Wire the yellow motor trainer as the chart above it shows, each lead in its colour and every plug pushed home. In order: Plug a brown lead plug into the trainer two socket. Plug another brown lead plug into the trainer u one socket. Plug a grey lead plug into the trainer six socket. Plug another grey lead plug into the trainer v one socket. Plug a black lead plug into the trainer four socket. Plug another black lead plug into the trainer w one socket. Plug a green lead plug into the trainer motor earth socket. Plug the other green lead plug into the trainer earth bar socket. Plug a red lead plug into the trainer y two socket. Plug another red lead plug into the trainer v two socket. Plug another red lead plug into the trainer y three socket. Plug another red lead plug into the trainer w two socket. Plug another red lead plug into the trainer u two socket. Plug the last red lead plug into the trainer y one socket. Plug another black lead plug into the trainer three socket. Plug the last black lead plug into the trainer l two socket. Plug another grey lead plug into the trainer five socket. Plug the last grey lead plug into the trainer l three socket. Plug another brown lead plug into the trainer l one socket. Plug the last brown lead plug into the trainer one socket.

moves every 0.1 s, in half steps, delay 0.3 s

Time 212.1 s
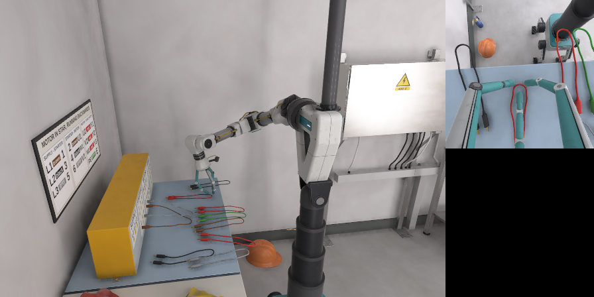C521 R478696606524597503458513410025t500480699i516509699m483509699e539614651

R520504501
R534500501
R550500499m499501501
R568500500
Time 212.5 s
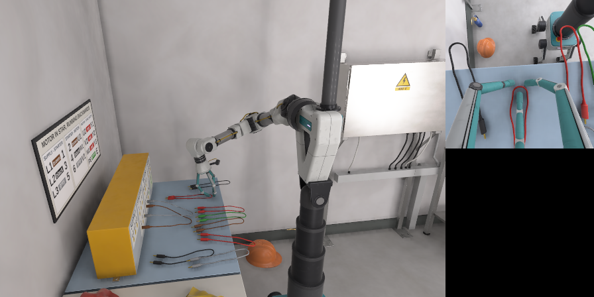C521 R479700606524597503457513411025t500480699i516509699m484509699e540615651

R584500496
R600502495
R610506495
R614514495
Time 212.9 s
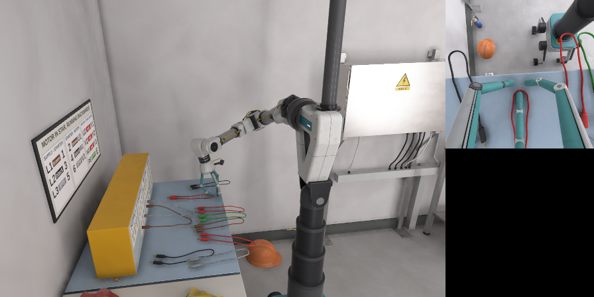C521 R485700606523597503457513411025t500480699i516509699m484509699e544612654

R612520495
R596518494500500496500
R582516494500500492500
R562512494500500488500
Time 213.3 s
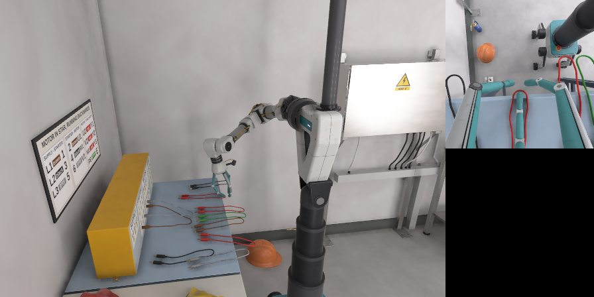C521 R502701606523597504457513411025t500480699i516509699m483510700e552603660

R546510495500500486500
R528504497
R514502496502500494500
hold
